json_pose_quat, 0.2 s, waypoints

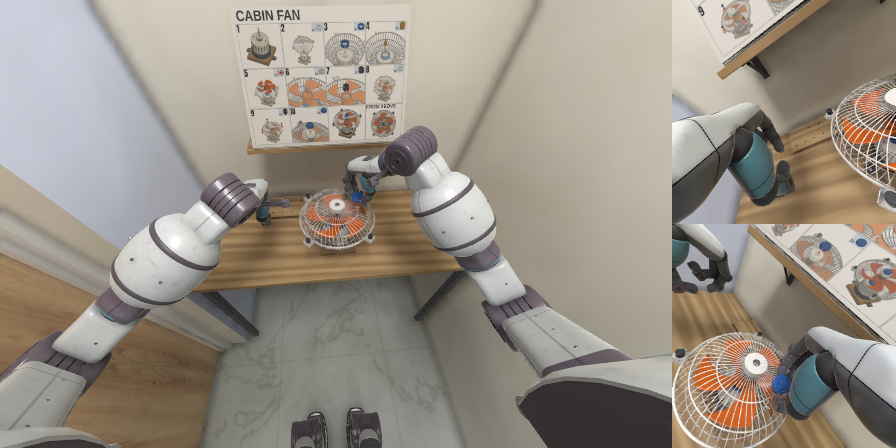R 644 -124 241, 4 2 -100, 87 50 5, 32, tips 22 32 153, 34 84 155, 9 83 154. L 616 164 215, 14 1 -99, -98 -13 -14, 7, tips 24 -39 133, 26 -78 135, 9 -55 93. Base. Head -5 51. Camera 140 -7 733, 62 -6 -78, -9 -100 0
{"right": {"position": [0.644, -0.124, 0.241], "rotation": [0.014, 0.502, 0.865, 0.019], "gripper": 0.032, "thumb": [0.022, 0.032, 0.153], "index": [0.034, 0.084, 0.155], "middle": [0.009, 0.083, 0.154]}, "left": {"position": [0.616, 0.164, 0.215], "rotation": [0.048, -0.751, 0.656, -0.050], "gripper": 0.007, "thumb": [0.024, -0.039, 0.133], "index": [0.026, -0.078, 0.135], "middle": [0.009, -0.055, 0.093]}, "base": [0.000, 0.000, 0.000], "head": [-0.090, 0.894]}

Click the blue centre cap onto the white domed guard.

{"right": {"position": [0.642, -0.079, 0.242], "rotation": [0.010, 0.476, 0.879, 0.017], "gripper": 0.016, "thumb": [0.024, 0.046, 0.150], "index": [0.033, 0.076, 0.152], "middle": [0.009, 0.076, 0.152]}, "left": {"position": [0.616, 0.164, 0.214], "rotation": [0.047, -0.750, 0.657, -0.052], "index": [0.026, -0.079, 0.136]}, "head": [-0.077, 0.894]}
